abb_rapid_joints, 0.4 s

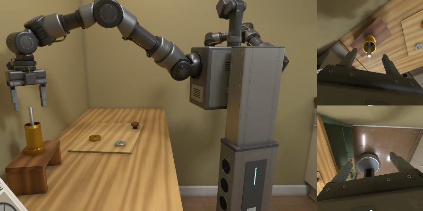R joints 121 13 -123 76 -72 35 150, 606 -180 1082, 0 0 -100, 0 -100 0, 110. L joints 21 130 -93 66 -37 58 84, -34 846 1096, 0 0 -100, 48 -87 0, 74. Torso joints 729. Base. Camera -897 639 1283, 93 -28 -23, -28 -96 0
T_ROB_R: MoveAbsJ [120.9,12.6,-123.3,76.2,-72.4,35.2,150.1], vmax, fine, tool0;
T_ROB_R: g_MoveTo 110.0;
T_ROB_L: MoveAbsJ [21.3,130.0,-93.4,65.8,-37.1,58.0,84.0], vmax, fine, tool0;
T_ROB_L: g_MoveTo 74.1;
Set_torso [729.4];
Set_base [0.0,0.0,0.0];

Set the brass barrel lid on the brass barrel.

T_ROB_L: MoveAbsJ [18.9,136.8,-81.3,78.1,-43.9,52.8,94.0], vmax, fine, tool0;
T_ROB_L: g_MoveTo 84.5;
